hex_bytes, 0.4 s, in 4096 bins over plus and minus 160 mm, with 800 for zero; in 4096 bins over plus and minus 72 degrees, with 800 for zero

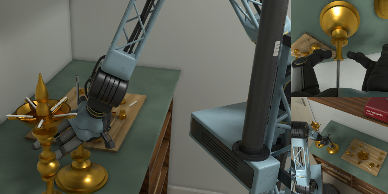R -177 629 1005, -35 84 41, -76 0 -65, 41, tips 0 -33 158, 30 124 157, 0 31 160, -30 125 157. Base. Camera 756, 1 43 90, 100 -3 0

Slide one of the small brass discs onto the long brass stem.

8C67EA7338058F97FEBB7800800800800800800800800800800800800800800800
